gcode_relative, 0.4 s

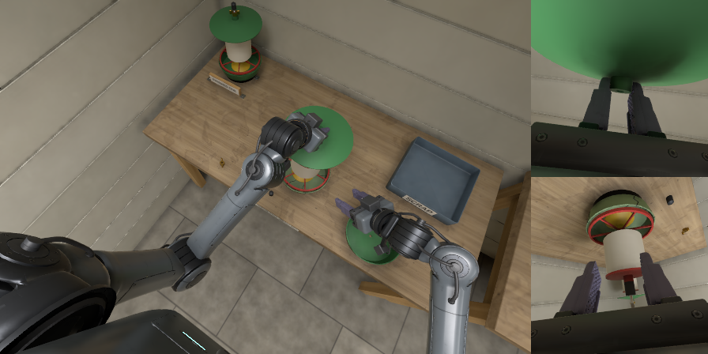R 499 -68 234, 35 61 -71, -87 50 0, 50. L 593 100 340, 74 -19 -65, 25 97 0, 24. Base. Camera 207 30 907, 31 19 -93, 54 -84 0

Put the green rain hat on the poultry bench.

T2 G91 G1 X28.1 Y45.6 Z45.2 A0.0 B0.1 C3.3 S0.0
